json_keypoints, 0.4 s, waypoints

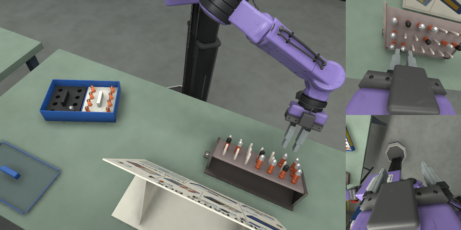R 353 -234 1441, 0 0 -100, 0 -100 0, 94. L -98 769 959, 32 39 -87, 77 -64 -1, 20. Base. Camera 359 1046 1587, -19 -59 -79, -97 26 4
{"right": {"points": [352.9, -234.4, 1561.4, 353.0, -177.3, 1441.4, 353.0, -291.3, 1441.3]}, "left": {"points": [-136.4, 721.9, 1063.0, -82.9, 755.7, 959.0, -113.8, 781.4, 959.2]}, "base": [0.0, 0.0, 0.000]}

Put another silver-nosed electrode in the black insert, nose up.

{"right": {"points": [352.9, -234.3, 1561.4, 352.9, -177.3, 1441.4, 353.0, -291.3, 1441.3]}, "left": {"points": [-123.5, 738.3, 1028.8, -70.0, 772.0, 924.8, -101.0, 797.8, 925.1]}}
